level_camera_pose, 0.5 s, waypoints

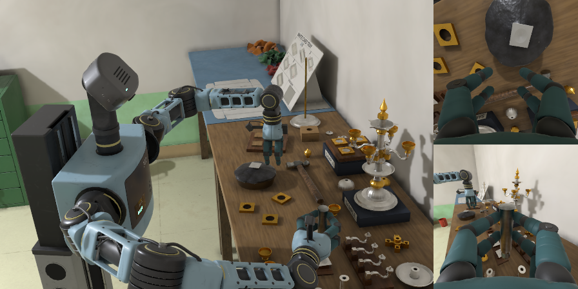R 204 733 1025, 40 0 92, 92 -2 -40, 14, tips 19 -14 131, 19 17 130, -19 16 130, -19 -15 130. L 143 849 1579, 2 100 1, 22 -1 97, 42, tips 19 29 131, 19 -29 131, -19 -29 131, -19 29 131. Base. Camera 967, -3 45 89, 100 6 0
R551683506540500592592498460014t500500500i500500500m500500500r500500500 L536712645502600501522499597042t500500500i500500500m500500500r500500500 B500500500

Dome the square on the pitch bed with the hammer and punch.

R551683506540500592592498460000t500529483i501457469m500457466r501541470 L554716633503600503428500570042
